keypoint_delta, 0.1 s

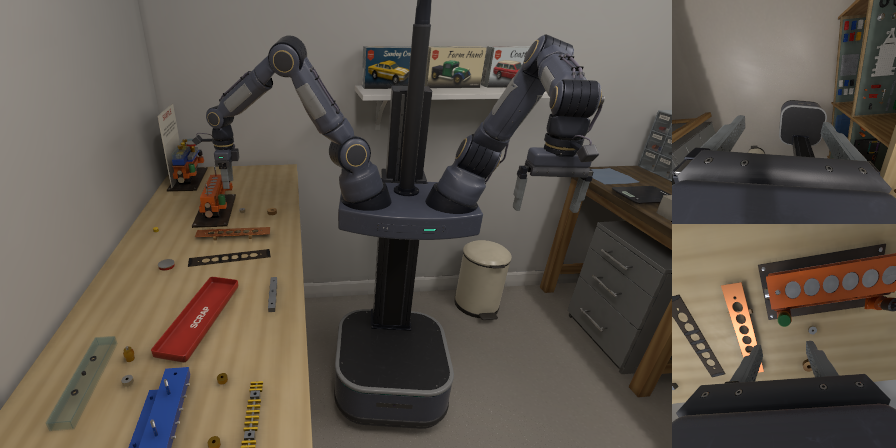R -369 539 1326, 0 100 0, -5 0 100, 62. L 456 376 802, 0 100 0, -100 0 7, 110. Base. Camera 697, 0 47 88, 100 -1 0

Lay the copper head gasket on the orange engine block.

R513520452503499500497499500 L500500500 B500500500
